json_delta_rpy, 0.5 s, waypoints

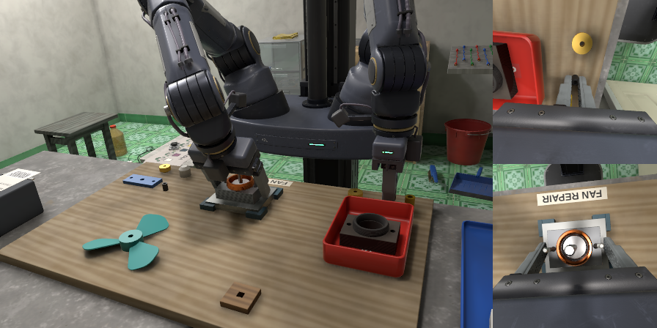R 460 -1 50, -47 0 -88, 0 100 0, 92. L 389 258 34, 0 0 -100, -100 -1 0, 10. Base. Camera 1042 336 386, -80 -44 -40, -44 89 -9

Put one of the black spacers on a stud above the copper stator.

{"right": {"position": {"x": -0.4, "y": -0.5, "z": 64.6}, "rotation": {"roll": 0.1, "pitch": -0.1, "yaw": 0.0}}, "left": {"position": {"x": 0.4, "y": -2.5, "z": 41.9}, "grip": 0.00}, "base": {"forward": -0.1, "left": -0.1, "turn_left": 0.0}}
